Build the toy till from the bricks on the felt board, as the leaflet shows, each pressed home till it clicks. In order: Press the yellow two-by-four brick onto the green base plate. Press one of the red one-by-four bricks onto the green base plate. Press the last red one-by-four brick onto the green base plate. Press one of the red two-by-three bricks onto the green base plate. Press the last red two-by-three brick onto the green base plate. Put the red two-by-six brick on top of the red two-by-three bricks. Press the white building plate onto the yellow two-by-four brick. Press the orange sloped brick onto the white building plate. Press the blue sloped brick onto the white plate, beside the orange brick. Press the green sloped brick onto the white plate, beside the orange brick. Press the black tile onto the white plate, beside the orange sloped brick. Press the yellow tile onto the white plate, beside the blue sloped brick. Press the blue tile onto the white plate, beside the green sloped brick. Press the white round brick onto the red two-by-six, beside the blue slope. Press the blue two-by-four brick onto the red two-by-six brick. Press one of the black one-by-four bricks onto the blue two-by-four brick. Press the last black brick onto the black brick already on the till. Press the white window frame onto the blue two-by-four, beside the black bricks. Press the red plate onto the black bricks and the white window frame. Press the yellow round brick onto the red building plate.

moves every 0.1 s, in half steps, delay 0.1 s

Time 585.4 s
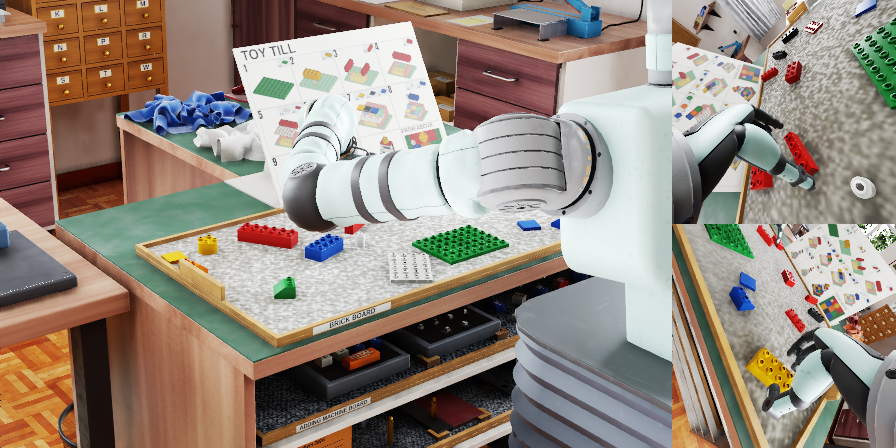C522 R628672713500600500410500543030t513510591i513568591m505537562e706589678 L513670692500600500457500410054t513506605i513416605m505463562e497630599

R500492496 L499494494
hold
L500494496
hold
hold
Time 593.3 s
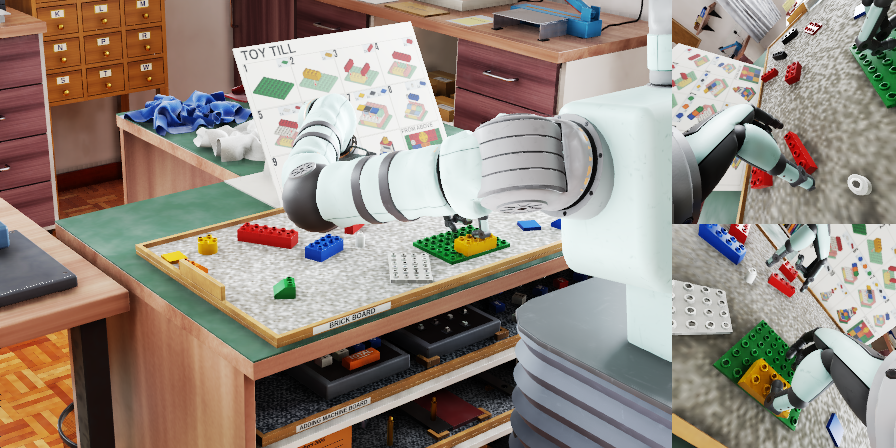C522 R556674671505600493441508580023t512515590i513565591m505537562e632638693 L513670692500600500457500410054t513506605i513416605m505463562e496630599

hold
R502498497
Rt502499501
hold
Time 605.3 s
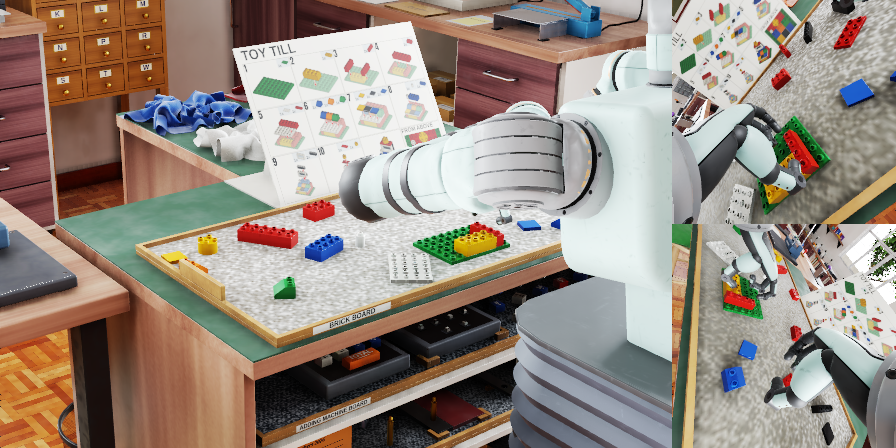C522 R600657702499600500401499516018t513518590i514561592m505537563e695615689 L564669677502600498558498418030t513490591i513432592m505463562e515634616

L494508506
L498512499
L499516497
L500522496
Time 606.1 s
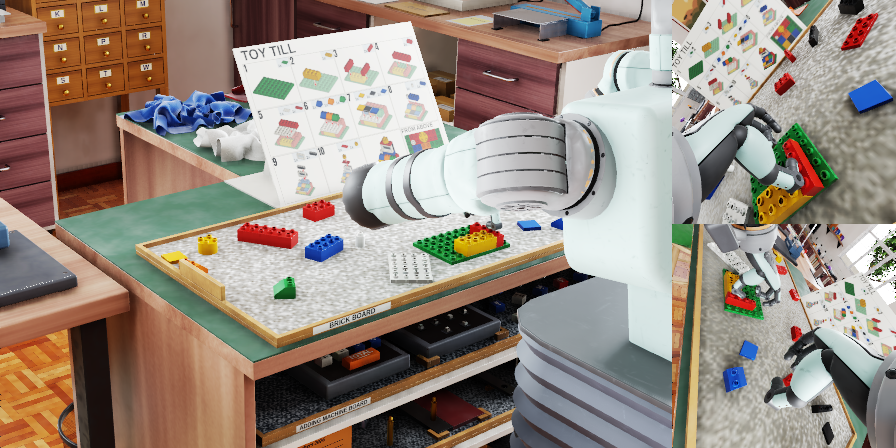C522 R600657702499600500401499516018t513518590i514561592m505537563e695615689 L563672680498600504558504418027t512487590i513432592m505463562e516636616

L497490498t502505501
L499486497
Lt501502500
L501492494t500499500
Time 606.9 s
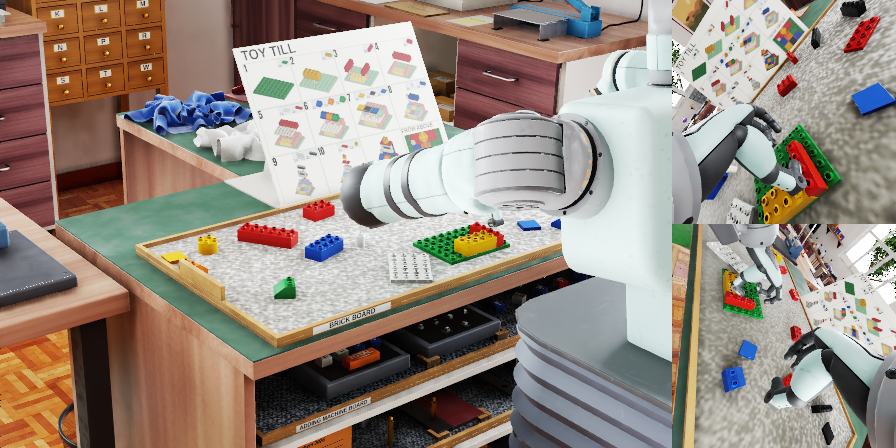C522 R600657702499600500401499516018t513518590i514561592m505537563e695615689 L562671680497600505558505418031t513491591i513432592m505463562e516635616

L478482505500498500500
L454482514498496499500
L428482526498496499500
L407482532498494499500
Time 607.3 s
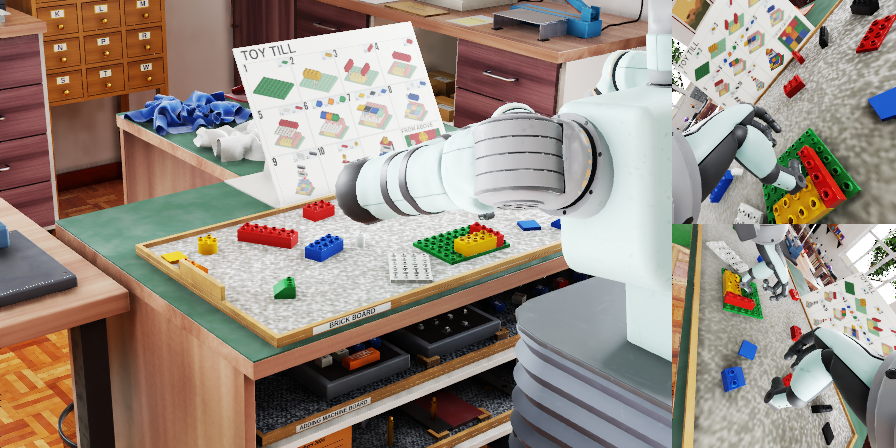C522 R600657702499600500401499516018t513518590i514561592m505537563e695615689 L555668683498600503559504420030t513490591i513432592m505463562e511633614

L398484536498494499500
L396484539500494500500
L394484538500492500500
L395488537499492497500
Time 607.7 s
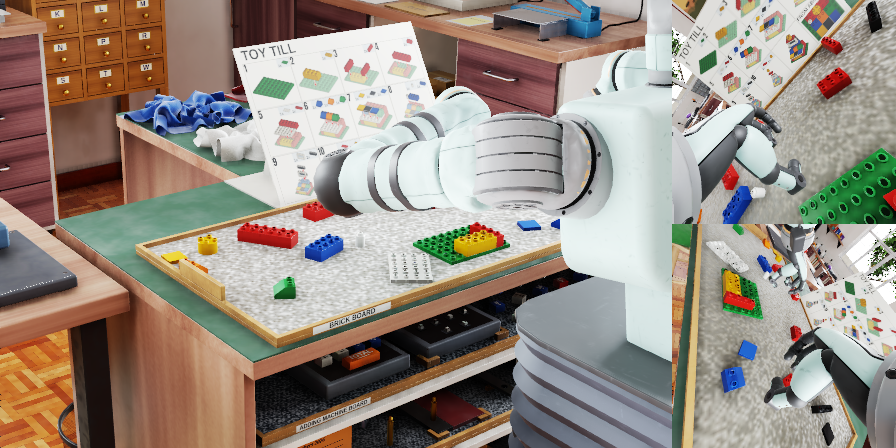C522 R600657702499600500401499516018t513518590i514561592m505537563e695615689 L535665691498600502562503422030t513490591i513432592m505463562e506629611

L394490538501494498500e488476500
L397492538500494500500
L406498534500494500500
L418500530500494500500
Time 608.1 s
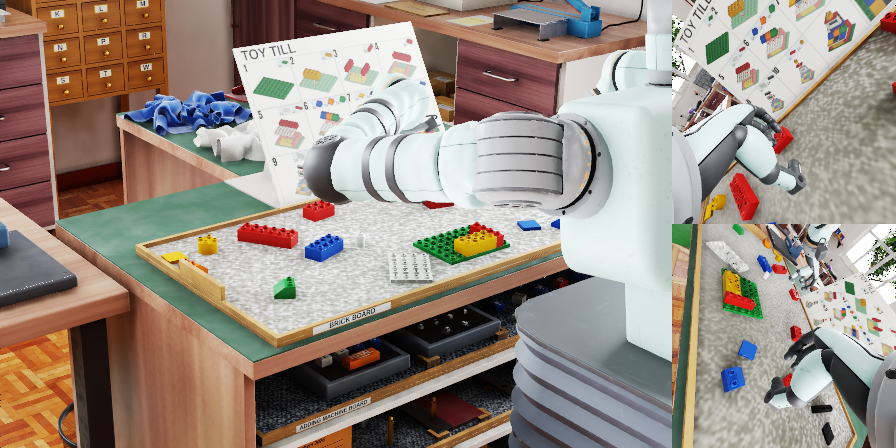C522 R600657702499600500401499516018t513518590i514561592m505537563e696615689 L509663701500600500567500426030t513490591i513432592m505463562e504623611

L437502522
L457504513502496501500
L480502506
hold
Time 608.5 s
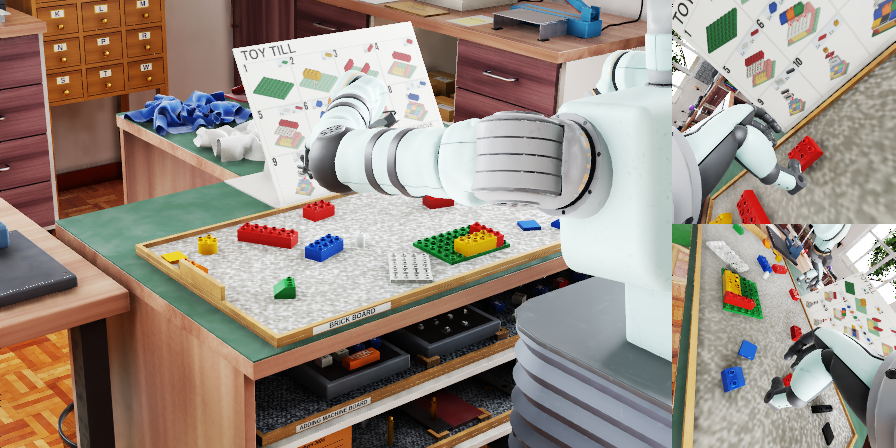C522 R600657702499600500401499516018t513518590i514561592m505537563e696615689 L497664706500600500569500428030t513490591i513432592m505463562e506622614

L500498496
L500498496500500500500
hold
hold
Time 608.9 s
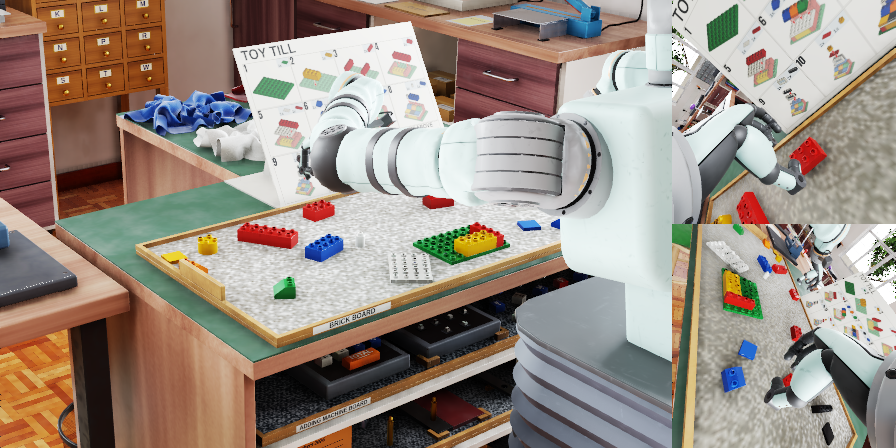C522 R600657702499600500401499516018t513518590i514561592m505537563e696615689 L497665706500600500569500428030t513490591i513432592m505463562e506622614

hold
R499496497 L500494496
R499494497e495502504 Le498502503
Re496504507 Le492508505
Re498506508 L499496497e490514505
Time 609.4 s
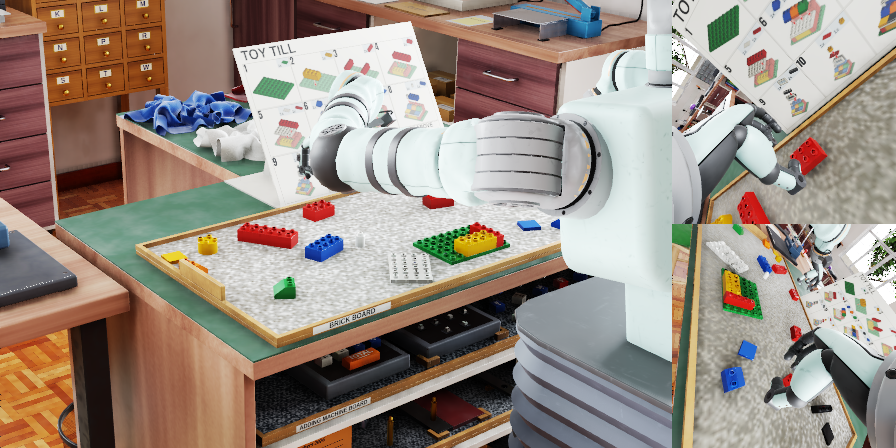C522 R600657702499600500401499516018t513518590i514561592m505537563e695615689 L497664706500600500569500428030t513490591i513432592m505463562e505622614

Re498508508 Le489518507
R501494498e498508508 Le487520506
Re498508508 L502494497e486522508
R500492496e496508510 Le483526508
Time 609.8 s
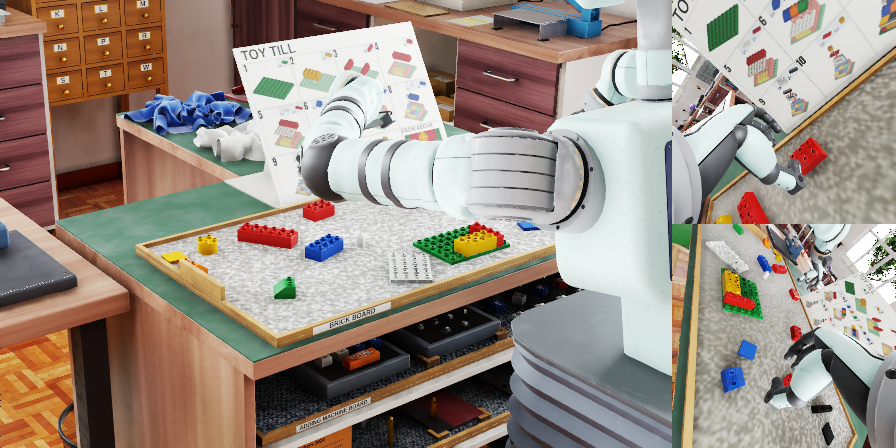C522 R600657702499600500401499516018t513518590i514561592m505537563e696616690 L497664706500600500569500428030t513490591i513432592m505463562e502626614

Re496508510 Le482528510
Re496508507 Le481530512
Re497508505 L499492497e483528513
Re496506502 Le483530513
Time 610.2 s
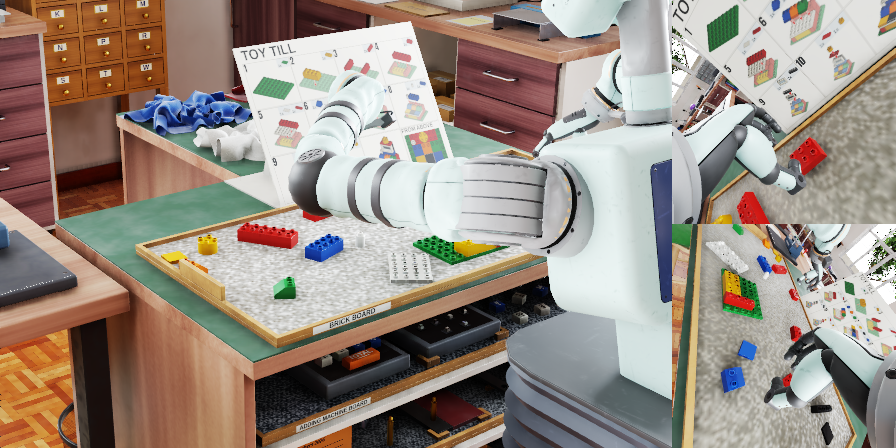C522 R599657702499600500401499517018t513518590i514561592m505537563e696617691 L497664706500600500569500428030t513490591i513432592m505463562e496634617

Re497504501 Le484530514
R502496497e497502498 L500496496e483530516
Re496490491 Le486526515
R502498497e492458474 Le488526516
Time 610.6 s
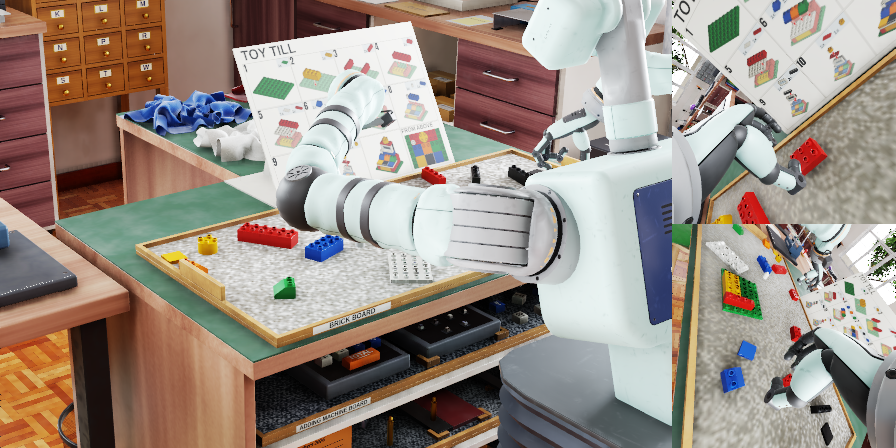C522 R599657702499600500401499517018t513518590i514561592m505537563e695614689 L497664706500600500569500428030t513490591i513432592m505463562e492640619

R502496497500498500500e486440461 L499496497e489524514
R502496497e487466468 Le492522514
R504498498500500500500e491496485 Le494518513
Re497508493 L501498498e496514510
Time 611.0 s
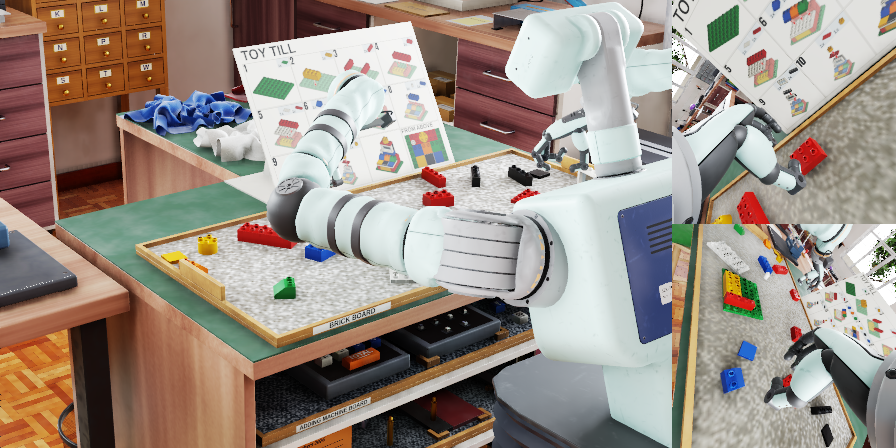C522 R599657702500600501401500516018t513518590i514561592m505537563e693605681 L497664706500600500569500428030t513490591i513432592m505463562e490645622

R504500498 L501500498e498512508
Le499508506
hold
hold
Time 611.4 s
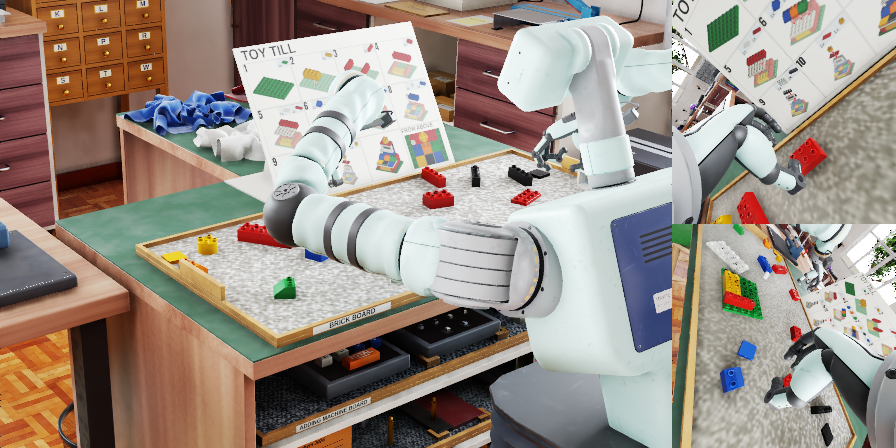C522 R599657702499600500401499516018t513518590i514561592m505537563e693606680 L497664706500600500569500428030t513490591i513432592m505463562e489646622

hold
Re501514514
Re502524520
Re500532526 L499502497
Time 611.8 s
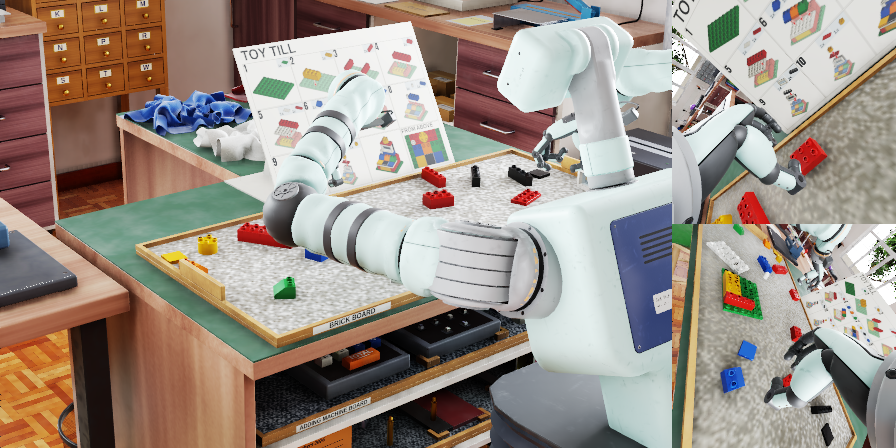C522 R599657702499600500401499516018t513518590i514561592m505537563e693607681 L497664706500600500569500428030t513490591i513432592m505463562e489646622

R489498510498494499500 L499512497
R472496527500488500500e469636608 L502526497
R454504552500484500500e434664624 L501536498
R436510566500478500500e401632604 L500536500
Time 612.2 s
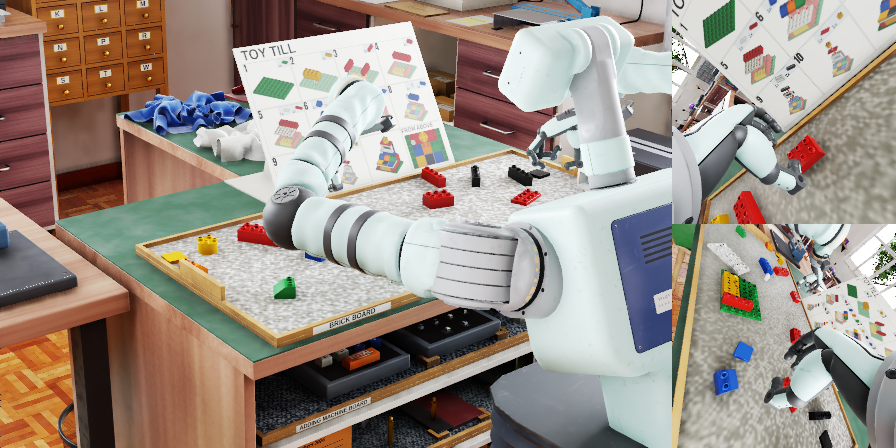C522 R596657705500600500401500511018t513518590i514561592m505537563e691623693 L497667706500600500569501428030t513490591i513432592m505463562e489648622

R422512570503474499500e389588577 L499522497
R419514570503472499500e385566558
R419518570503470499500e381554544
R420522573503472499500
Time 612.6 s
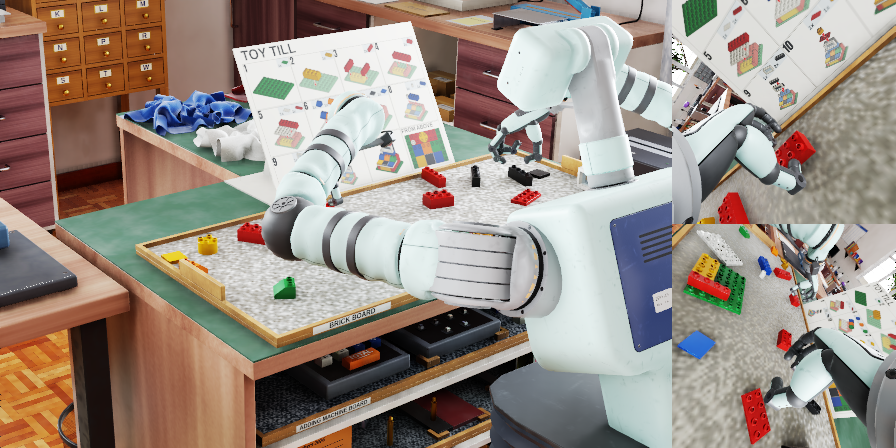C522 R578661723500600499401500490018t513518590i514561592m505537563e663647713 L497673706500600500569501428030t513490591i513432592m505463562e488650621

R421524576502472501500
R421522576503472502500
R428520568503474502500
R435520561504478500500
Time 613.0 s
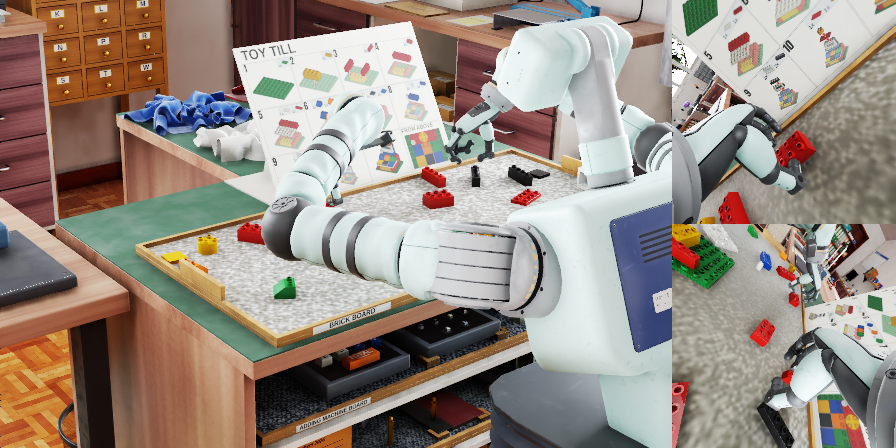C522 R563666738500600498404500471018t513518590i514561592m505537563e643650716 L497673706500600500569500428030t513490591i513432592m505463562e488650621

R450520547504484500500
R467520531504488500500
R482514517
R497508505503498502500
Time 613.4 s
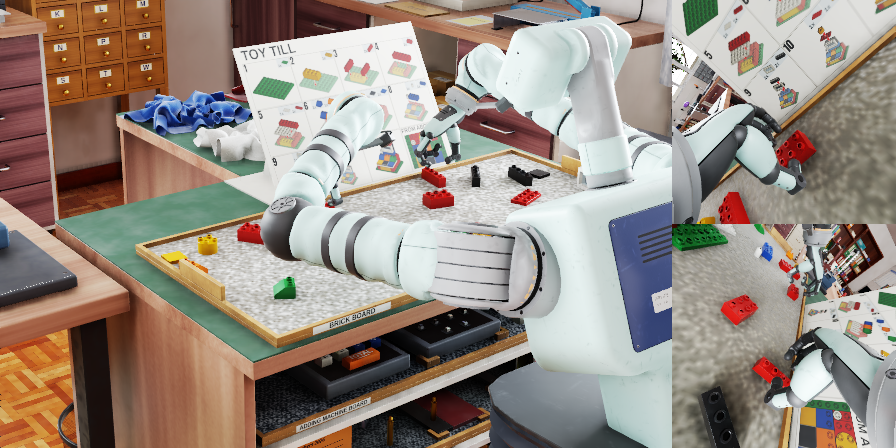C522 R551672750501600499410500457018t513518590i514561592m505537563e620647714 L497673706500600500569500428030t513490591i513432592m505463562e488650621

R503504499
hold
hold
hold
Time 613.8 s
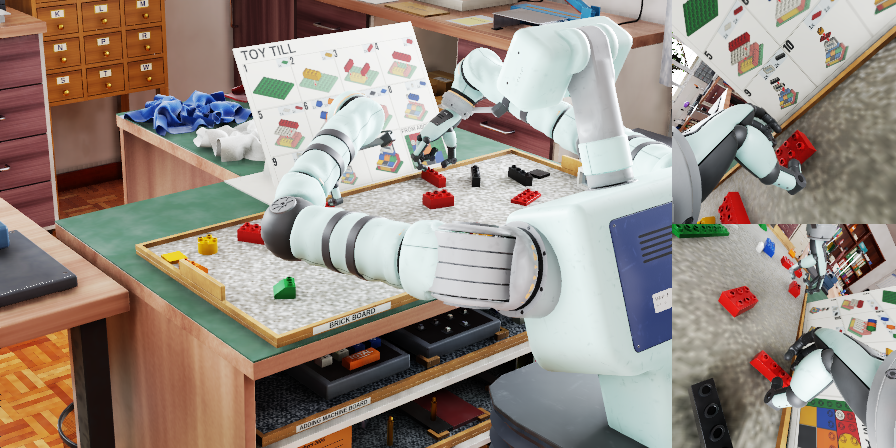C522 R550673750500600500410500457018t513518590i514561592m505537563e620648714 L497673706500600500569500428030t513490591i513432592m505463562e488650621

hold
hold
R505494496
hold
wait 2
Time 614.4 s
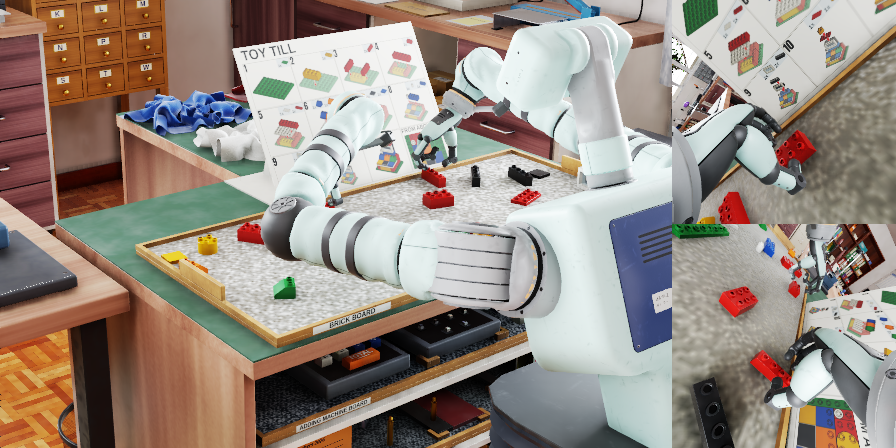C522 R551673750500600500410500457018t513518590i514561592m505537563e621648714 L497673706500600500569500428030t513490591i513432592m505463562e488650621

R499510494t501504500i501495499
R496520495i501495500
R498520496t501504500i501495500
R500512496t500503500i500495500
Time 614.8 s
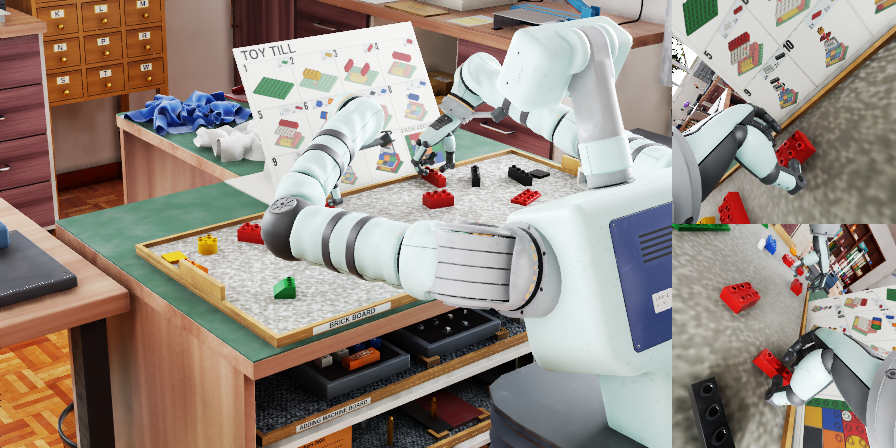C522 R550677750500600500410500457012t514521590i515556592m505537563e621650713 L497673706500600500569500428030t513490591i513432592m505463562e488650621

Ri500495500
R502498497t500502500i500495500
Rt500503500i500495500
Ri501495500
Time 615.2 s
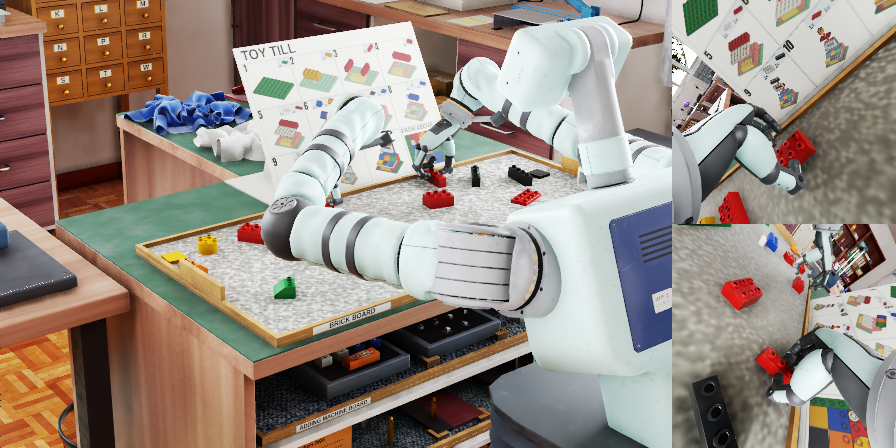C522 R550677750500600500410500457007t514524590i515551592m505537563e621650713 L497673706500600500569500428030t513490591i513432592m505463562e488650621

Rt500499500i500499500
Rt500501499i500498498m500500499
Rt501504498i501496497m500500497
R502496497t501506498i501495497
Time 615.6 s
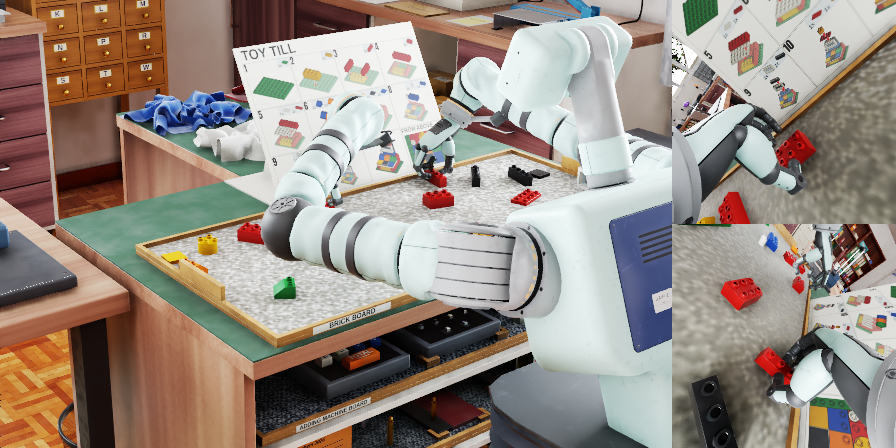C522 R550678750500600500410500457005t514525590i515549591m505537562e621650713 L497673706500600500569500428030t513490591i513432592m505463562e488650621

R502490497m500500497
R503482495t500506498i501494497m500500497
R503472495
R502466492m500500497
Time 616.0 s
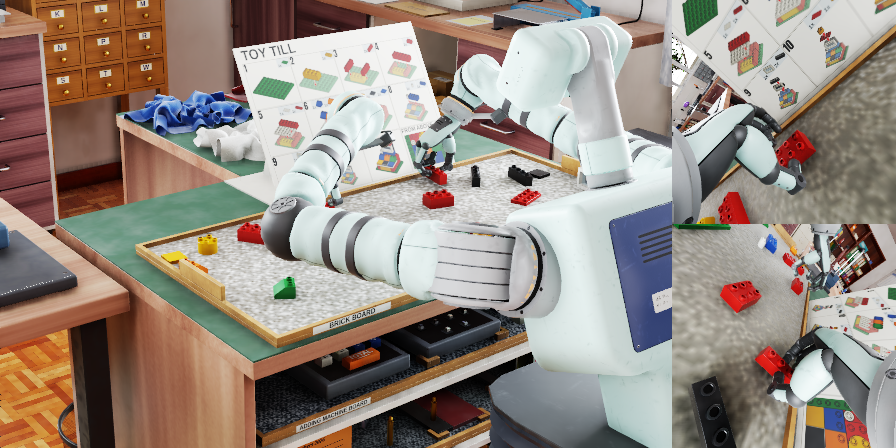C522 R550675750500600500410500457005t515525590i515550591m505537558e621650714 L497673706500600500569500428030t513490591i513432592m505463562e488650621

R511474478
R522484460
R538490439i501493497m500500498
R545494422
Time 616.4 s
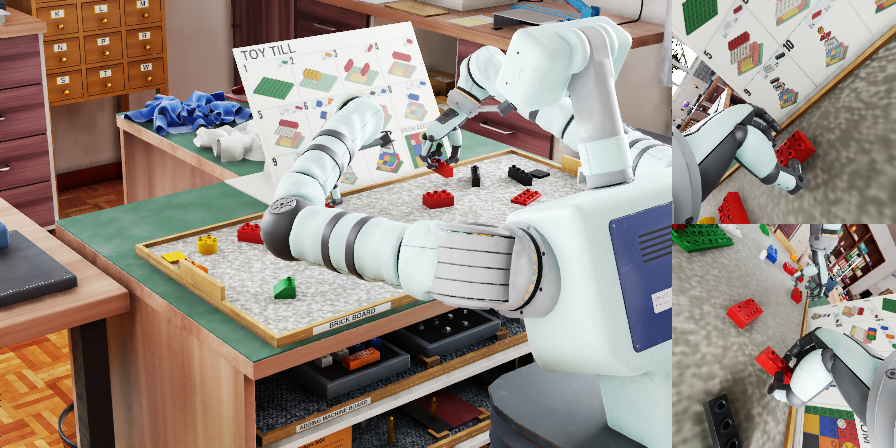C522 R553671744500600500410500457005t514525590i515550592m505537556e626650715 L497673706500600500569500428030t513490591i513432592m505463562e488650621

R551500414
R552502412m500501498
R546506418
R539508428
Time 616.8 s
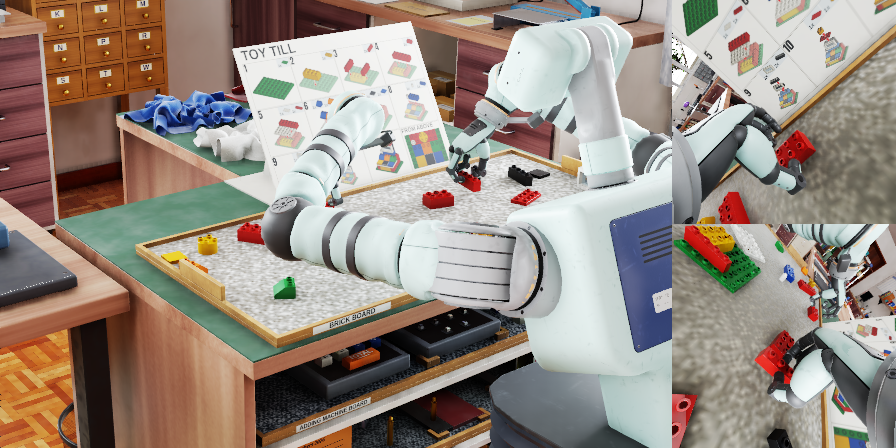C522 R564671726500600501410500457005t514525590i515549592m505537554e645655716 L497673706500600500569500428030t513490591i513432592m505463562e488650621

R532508444
R521510461
R510518480
R502522492
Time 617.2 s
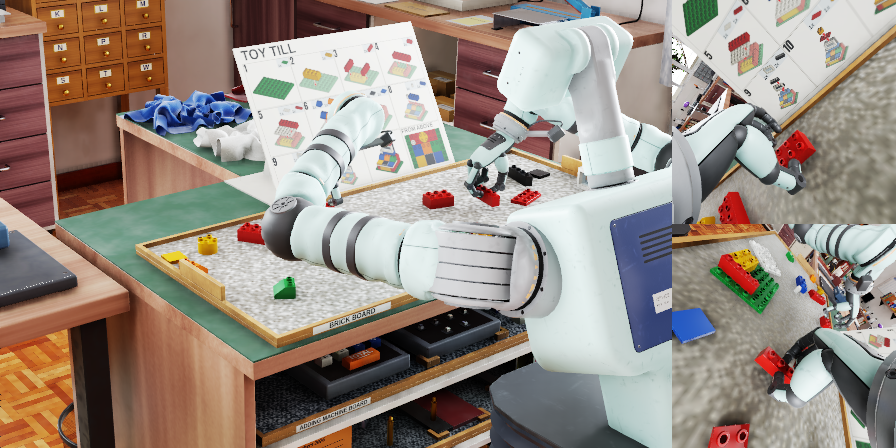C522 R570675716500600500410500457005t514525590i515549592m505538553e656658714 L497673706500600500569500428030t513490591i513432592m505463562e488651621

R499514497
hold
hold
hold
hold
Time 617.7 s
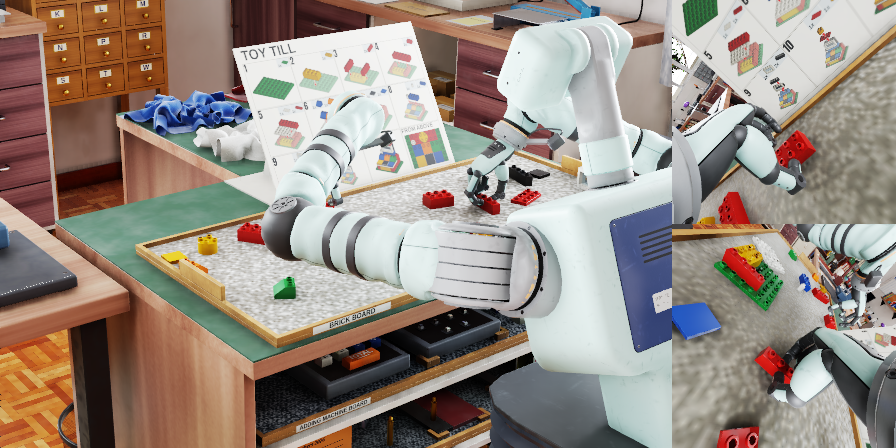C522 R570678716500600500410500457005t514525590i515549592m505538553e656659713 L497673706500600500569500428030t513490591i513432592m505463562e488650621

hold
hold
R499498497
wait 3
Rt500503499i500497499
R501496498t499500500i500499500
Rt500499500i500501500
Rt500498500i500502500
Rt500497500i500502500
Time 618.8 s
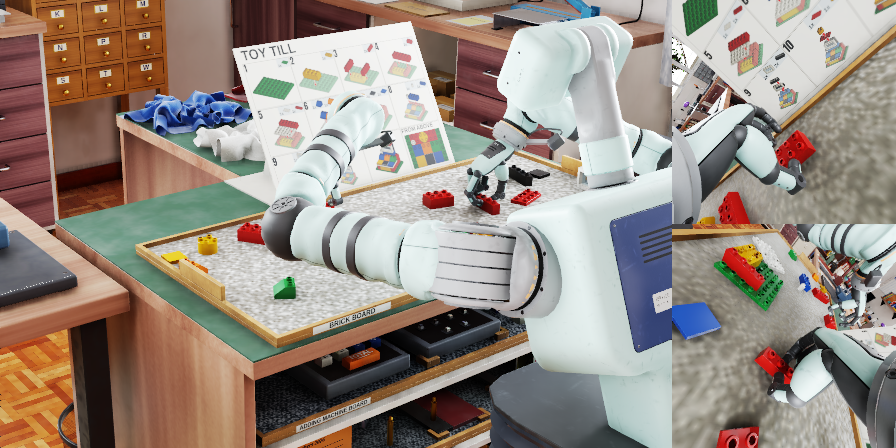C522 R570677716500600500410500457007t514524591i515551592m505538553e656659713 L497673706500600500569500428030t513490591i513432592m505463562e488651621

R499496497t500497500i500503500
Rt500496500i499505499m500500501
Rt500499500i499505499m500499504
Rt500501500m500500505
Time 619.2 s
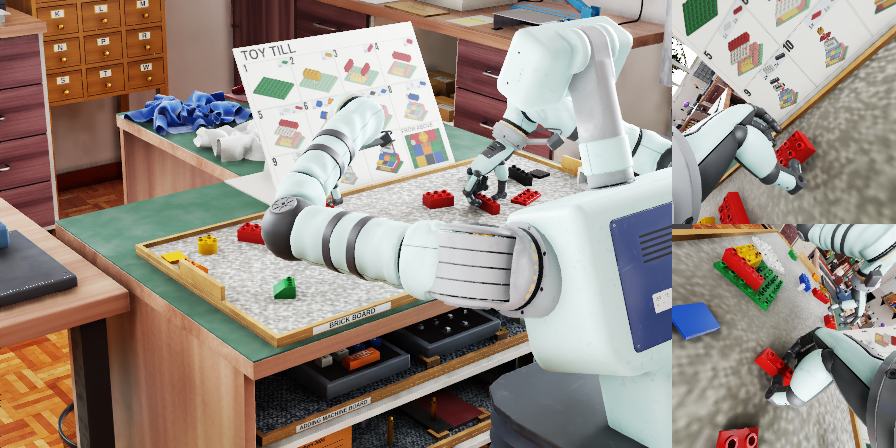C522 R570677716500600500410500457013t514521590i515555592m505538553e656659714 L497673706500600500569500428030t513490591i513432592m505463562e488651621

Ri500501500m500500505
Rm500500505
Rm500499504
Rm500499503
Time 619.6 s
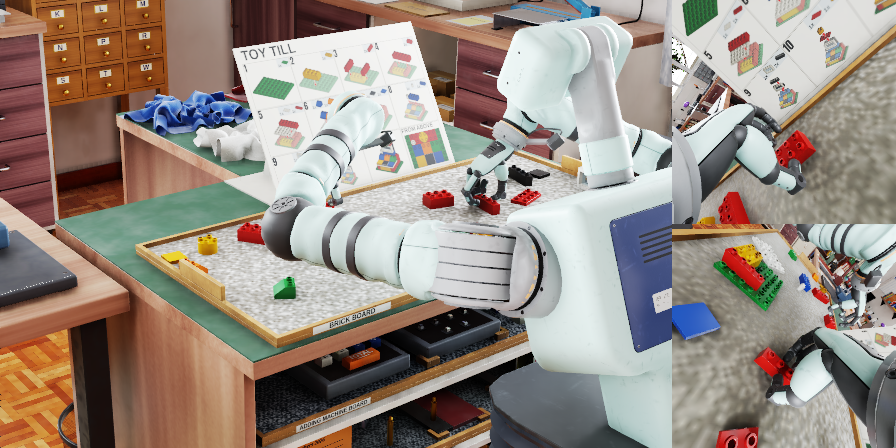C522 R570677716500600500410500457012t514522591i514557592m505537560e656659714 L497673706500600500569500428030t513490591i513432592m505463562e488651621

R501494498
R501490498m500500501
R499480497
R499474497
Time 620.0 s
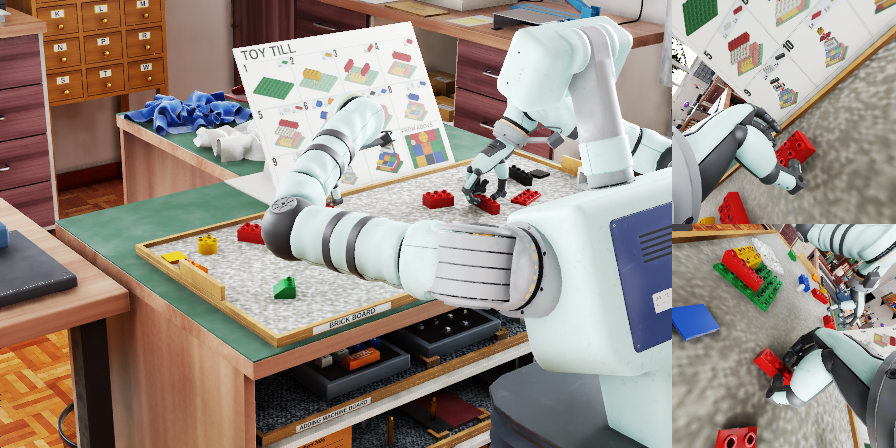C522 R570676716500600500410500457011t514522591i514557592m505536562e656658714 L497673706500600500569500428030t513490591i513432592m505463562e488651621

R501474498
R501480498
hold
hold
